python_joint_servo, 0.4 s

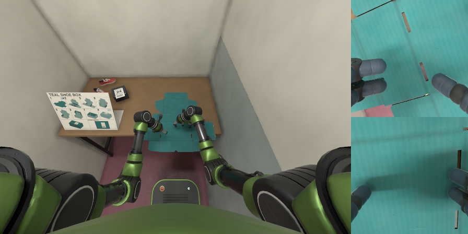R joints -13 12 86 35 -84 102, 553 -56 31, 10 -5 -99, -1 -100 5, 90, tips 0 -54 146, 12 53 146, -12 52 147. L joints -6 1 106 35 -103 73, 501 125 72, 31 2 -95, -42 -89 -16, 46, tips 0 32 130, 12 -32 132, -12 -31 131. Torso joints 665. Base. Head 0 57. Camera 103 0 857, 54 0 -84, 0 -100 0
right.servo_j([-0.231, 0.210, 1.498, 0.609, -1.459, 1.776])
right.gripper.move(0.090)
right.move_thumb(0.000, -0.054, 0.146)
right.move_index(0.012, 0.053, 0.146)
right.move_middle(-0.012, 0.052, 0.147)
left.servo_j([-0.100, 0.016, 1.853, 0.607, -1.798, 1.270])
left.gripper.move(0.046)
left.move_thumb(0.000, 0.032, 0.130)
left.move_index(0.012, -0.032, 0.132)
left.move_middle(-0.012, -0.031, 0.131)
torso.move(0.665)
base.move(0.000, 0.000, 0.000)
head.move(0.000, 0.996)

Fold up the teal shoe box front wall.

right.servo_j([-0.252, 0.205, 1.443, 0.602, -1.401, 1.764])
right.move_index(0.012, 0.054, 0.147)
left.servo_j([-0.419, -0.299, 2.076, 0.322, -1.752, 0.864])
left.gripper.move(0.045)
left.move_thumb(0.000, 0.032, 0.129)
left.move_index(0.012, -0.031, 0.130)
left.move_middle(-0.012, -0.031, 0.130)
